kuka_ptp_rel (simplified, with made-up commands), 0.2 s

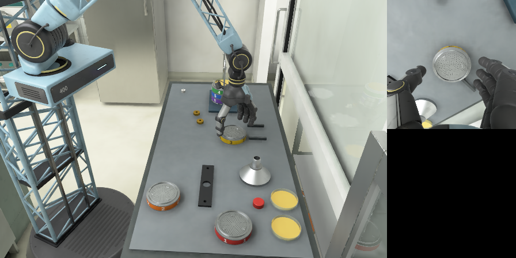R joints -21 48 4 100 -7 32 -36, 681 269 68, 0 -1 -100, 42 91 -1, 118, tips 0 -72 176, 30 69 178, 0 70 179, -30 69 178. Torso joints 653. Base. Camera 1009 -757 787, -36 74 -57, 90 43 -1

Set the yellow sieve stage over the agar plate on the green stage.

PTP_REL {A1 -0.13, A2 1.50, A3 -0.16, A4 -0.12, A5 -0.21, A6 -1.43, A7 0.22}
GRIP(117.6)
